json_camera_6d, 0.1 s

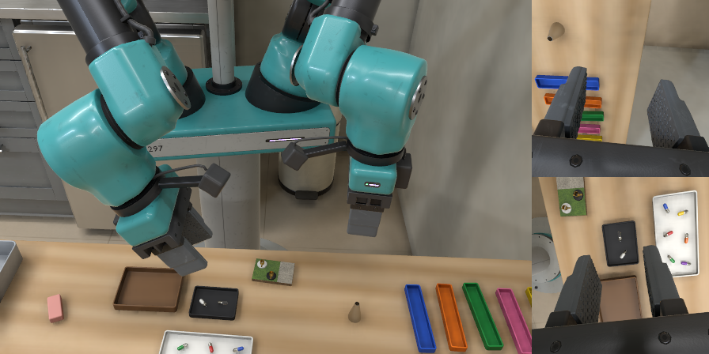R -92 90 624, 49 68 54, -4 64 -77, 40. L 133 45 678, -1 77 64, 16 -63 76, 56. Camera 596, 1 -77 -64
{"right": {"position": [-0.092, 0.090, 0.624], "rotation": [0.871, -0.356, -0.340, -0.039, 0.638, -0.769], "gripper": 0.040}, "left": {"position": [0.133, 0.045, 0.678], "rotation": [-0.987, -0.110, 0.116, 0.159, -0.630, 0.760], "gripper": 0.056}}

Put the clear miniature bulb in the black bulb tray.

{"right": {"position": [-0.102, 0.083, 0.617], "rotation": [0.871, -0.356, -0.339, -0.037, 0.639, -0.768], "gripper": 0.040}, "left": {"position": [0.133, 0.045, 0.678], "rotation": [-0.987, -0.109, 0.117, 0.160, -0.630, 0.760], "gripper": 0.056}}
